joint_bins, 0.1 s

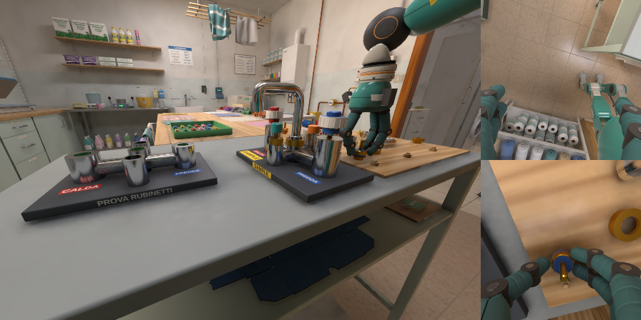R joints 92 124 -93 117 -80 67 -52, 309 -528 896, -1 -3 -100, -45 -89 3, 25, tips 0 -21 146, 12 20 147, -12 21 146. L joints 100 118 -49 124 -56 106 -51, 301 380 1116, 0 0 -100, 0 -100 0, 126, tips 0 75 145, 12 -74 147, -12 -74 147. Torso joints 433. Base. Head -38 20. Camera 176 -57 1009, 74 -58 -34, -62 -79 0

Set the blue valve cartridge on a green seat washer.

128 128 128 128 128 128 128 29 128 130 128 128 125 128 128 126 128 128 128 128 128 128 128 128 255 128 128 128 128 128 128 128 128 128 128 128 128 128 128 128
